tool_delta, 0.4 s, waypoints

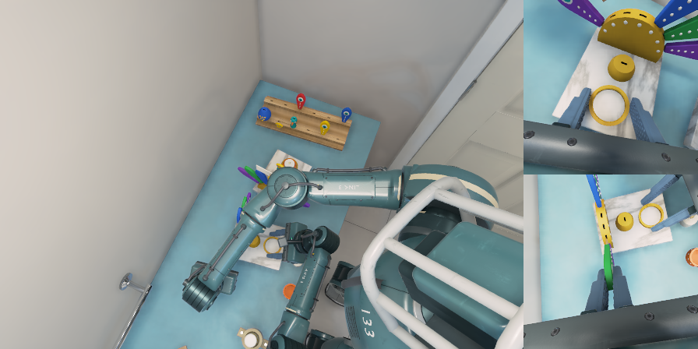R -147 1025 144, 11 91 40, 97 0 -26, 8. L -12 1131 223, -68 73 9, 13 0 99, 56. Base. Camera 1163, -4 93 37, 100 4 0

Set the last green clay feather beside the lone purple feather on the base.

R502498510500498501492 L490497510500497501490
